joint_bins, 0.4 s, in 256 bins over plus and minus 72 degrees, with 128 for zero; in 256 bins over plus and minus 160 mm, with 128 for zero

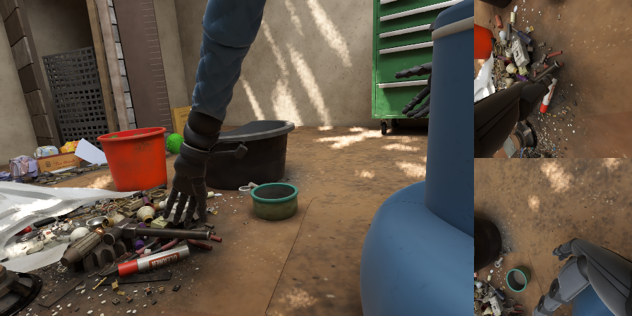R joints 11 -2 -11 108 22 -74 92, 484 -53 344, 11 91 -41, 23 -42 -88, 96, tips 17 -13 122, 29 106 123, 6 107 125, -18 107 121. L joints 8 25 5 63 0 -44 0, 284 565 147, -59 38 -71, -81 -22 55, 26, tips 58 -103 74, 33 -140 101, 6 -153 102, -22 -144 97. Torso joints 12. Camera -244 457 398, 97 -5 -24, -7 -99 -10

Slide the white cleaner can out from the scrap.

128 128 128 128 128 129 128 255 128 128 128 128 128 128 128 128 128 128 128 128 133 127 127 119 126 133 128 69 128 128 128 128 128 128 128 128 128 128 128 128 128
